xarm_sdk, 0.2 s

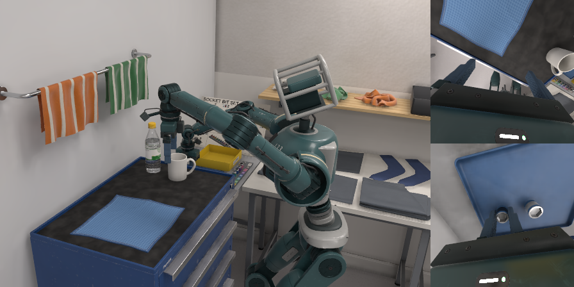R 515 -443 27, 0 0 -100, -96 30 0, 24. L 493 156 384, 0 0 -100, 0 -100 0, 110. Base. Camera 254 1513 973, 6 -93 -37, -100 -7 2
right.set_servo_cartesian([514.6, -443.0, 27.5, -180.0, 0.2, -107.2])
right.set_gripper_position(187)
left.set_servo_cartesian([492.9, 155.8, 384.4, 180.0, 0.0, 0.0])
left.set_gripper_position(850)
base.move(0.0, 0.0, 0.0)

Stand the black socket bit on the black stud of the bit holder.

right.set_servo_cartesian([514.6, -443.1, 46.5, -180.0, 0.2, -107.2])
right.set_gripper_position(0)
base.move(0.0, -0.1, 0.0)
